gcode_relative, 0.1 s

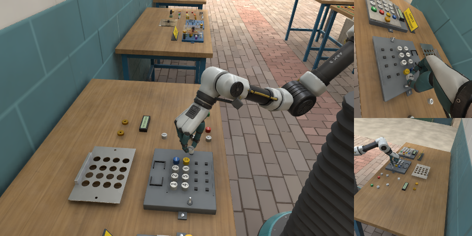R 600 -275 73, 0 0 -100, 96 27 0, 6, tips 15 33 124, 16 64 125, 7 45 62, -10 43 56, -22 41 51. Base. Camera 914 244 608, -37 -73 -58, -90 44 2

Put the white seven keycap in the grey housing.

G91 G1 X7.9 Y21.2 Z-0.2 A0.0 B0.0 C0.0 S0.0
